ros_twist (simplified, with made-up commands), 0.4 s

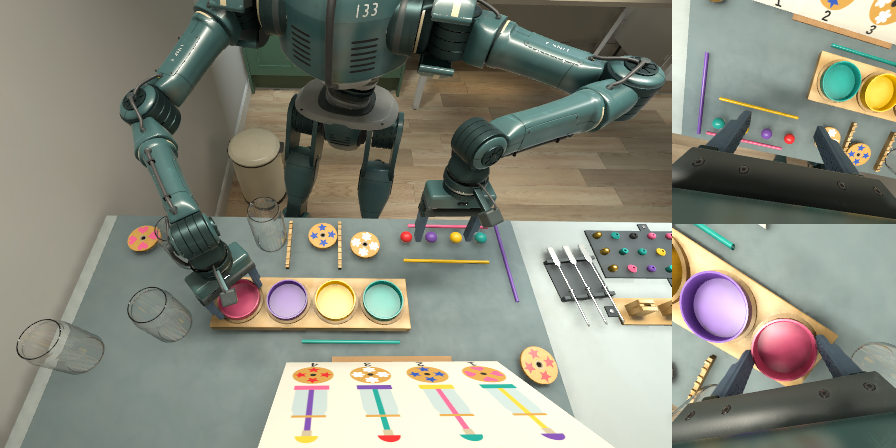R 578 -84 56, 9 15 -98, 85 -52 0, 86. L 393 292 164, 17 5 -98, 26 -97 0, 88. Base. Camera 770 156 726, -52 -11 -84, -24 97 2

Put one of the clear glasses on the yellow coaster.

right_twist: {linear: {x: 0.000, y: -0.001, z: 0.012}, angular: {x: 0.00, y: 0.00, z: 0.00}}
right_gripper: {position: 0.094}
left_twist: {linear: {x: 0.000, y: 0.000, z: 0.000}, angular: {x: 0.00, y: 0.00, z: 0.00}}
left_gripper: {position: 0.088}
cmd_vel: {linear: {x: 0.000, y: 0.000}, angular: {z: 0.000}}
